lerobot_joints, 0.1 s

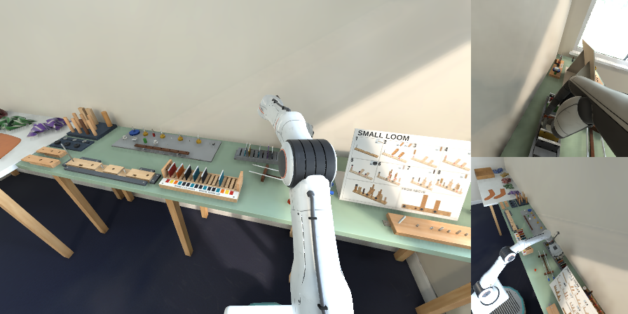R joints -1 43 60 -74 90 99, 807 -167 107, 34 -17 -93, -28 -96 7, 0, tips 21 52 176, 23 82 178, 8 62 105, -14 57 94, -30 56 84. Torso joints 364. Camera 28 155 643, 78 -1 -62, -1 -100 0
{"j1.pos": -0.6, "j2.pos": 42.7, "j3.pos": 60.5, "j4.pos": -73.7, "j5.pos": 89.9, "j6.pos": 99.0, "grip.pos": 0, "thumb_x.pos": 21.4, "thumb_y.pos": 51.6, "thumb_z.pos": 176.4, "index_x.pos": 22.9, "index_y.pos": 81.7, "index_z.pos": 177.9, "middle_x.pos": 8.4, "middle_y.pos": 62.0, "middle_z.pos": 105.4, "ring_x.pos": -13.9, "ring_y.pos": 57.2, "ring_z.pos": 93.9, "little_x.pos": -30.5, "little_y.pos": 55.9, "little_z.pos": 84.4, "t1.pos": 364.4}

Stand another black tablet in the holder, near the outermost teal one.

{"j1.pos": -0.4, "j2.pos": 43.6, "j3.pos": 60.3, "j4.pos": -73.6, "j5.pos": 89.7, "j6.pos": 101.2, "grip.pos": 0, "thumb_x.pos": 20.7, "thumb_y.pos": 51.7, "thumb_z.pos": 176.4, "index_x.pos": 22.5, "index_y.pos": 81.3, "index_z.pos": 177.9, "middle_x.pos": 8.3, "middle_y.pos": 62.3, "middle_z.pos": 105.0, "ring_x.pos": -13.9, "ring_y.pos": 57.2, "ring_z.pos": 93.3, "little_x.pos": -30.3, "little_y.pos": 55.9, "little_z.pos": 84.2, "t1.pos": 364.5}
